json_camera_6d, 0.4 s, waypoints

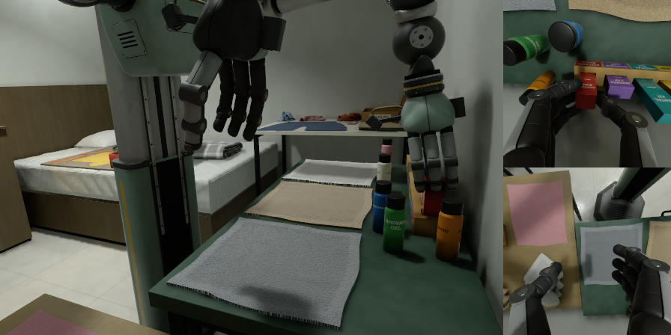R -42 -46 386, -18 92 35, 40 -25 88, 78, tips 0 -49 145, 23 47 147, 0 47 147, -23 47 147. L 316 20 550, 20 97 15, 43 -22 88, 25, tips 0 21 145, 23 -16 146, 0 -22 147, -23 -16 146. Base. Camera 1121, -5 -97 -25
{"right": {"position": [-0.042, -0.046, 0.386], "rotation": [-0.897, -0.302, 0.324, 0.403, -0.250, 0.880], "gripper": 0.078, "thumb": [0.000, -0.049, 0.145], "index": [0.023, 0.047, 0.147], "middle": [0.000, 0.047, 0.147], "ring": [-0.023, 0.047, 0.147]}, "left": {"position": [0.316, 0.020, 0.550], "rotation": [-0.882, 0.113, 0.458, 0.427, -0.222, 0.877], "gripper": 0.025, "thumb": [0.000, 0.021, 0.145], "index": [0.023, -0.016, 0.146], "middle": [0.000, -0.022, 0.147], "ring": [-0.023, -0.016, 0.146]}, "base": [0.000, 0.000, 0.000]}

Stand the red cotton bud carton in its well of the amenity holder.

{"right": {"position": [-0.042, -0.046, 0.386], "rotation": [-0.896, -0.302, 0.325, 0.403, -0.249, 0.881], "gripper": 0.079, "thumb": [0.000, -0.050, 0.145], "index": [0.023, 0.047, 0.147], "middle": [0.000, 0.047, 0.147], "ring": [-0.023, 0.047, 0.147]}, "left": {"position": [0.316, 0.029, 0.553], "rotation": [-0.882, 0.113, 0.458, 0.427, -0.221, 0.877], "gripper": 0.011, "thumb": [0.000, 0.015, 0.143], "index": [0.023, -0.016, 0.146], "middle": [0.000, -0.013, 0.144], "ring": [-0.023, -0.016, 0.146]}, "base": [0.000, 0.000, 0.000]}
